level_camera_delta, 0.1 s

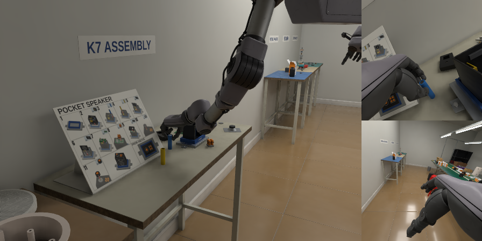R 953 137 1755, -15 87 47, 76 -20 62, 96, tips 15 -12 123, 26 105 124, 5 106 125, -16 106 122, -40 102 103. L -44 429 1265, -24 93 28, 84 34 -42, 18, tips 15 -29 124, 22 -63 125, 5 -62 125, -11 -40 66, -27 -38 60. Base. Camera 491, 0 27 96, 100 0 0

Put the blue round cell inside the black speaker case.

L500500500500500500492t500496500i500505500m500505500r500501499l500500500 B500500500
